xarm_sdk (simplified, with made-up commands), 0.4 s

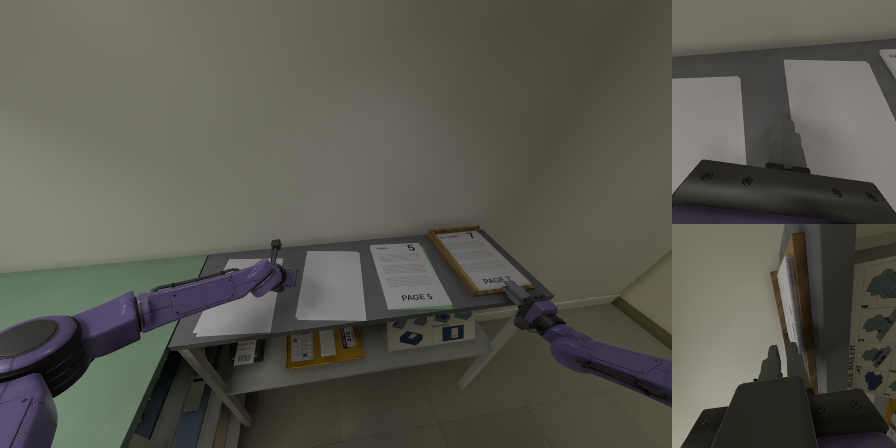R 517 -643 910, 100 -2 -7, -7 0 -100, 13. L 659 58 931, 65 -28 -71, -39 -92 0, 0. Base. Camera 137 -13 1509, 80 -12 -59, -15 -99 0
right.set_servo_cartesian([517.1, -643.3, 909.6, -94.1, -0.3, -90.9])
right.set_gripper_position(115)
left.set_servo_cartesian([658.7, 58.3, 931.0, -180.0, -44.7, -23.1])
left.set_gripper_position(0)
base.move(0.0, 0.0, 0.0)

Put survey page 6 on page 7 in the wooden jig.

right.set_servo_cartesian([501.4, -642.5, 910.3, -94.1, -0.2, -90.8])
left.set_servo_cartesian([658.4, 58.4, 931.2, -179.9, -44.7, -23.1])
